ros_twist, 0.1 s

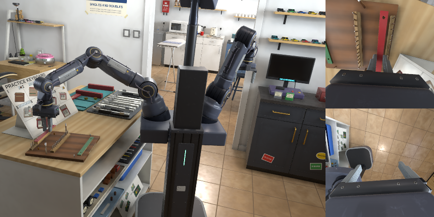R 285 -425 1109, 0 0 -100, 0 -100 0, 110. L -175 687 925, 1 0 -100, 15 99 0, 17. Base. Camera -1444 238 1544, 93 -8 -35, -6 -100 8

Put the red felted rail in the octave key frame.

right_twist: {linear: {x: 0.000, y: 0.000, z: 0.000}, angular: {x: 0.00, y: 0.00, z: 0.00}}
right_gripper: {position: 0.110}
left_twist: {linear: {x: 0.004, y: -0.002, z: -0.046}, angular: {x: 0.00, y: 0.00, z: 0.00}}
left_gripper: {position: 0.000}
cmd_vel: {linear: {x: 0.000, y: 0.000}, angular: {z: 0.00}}
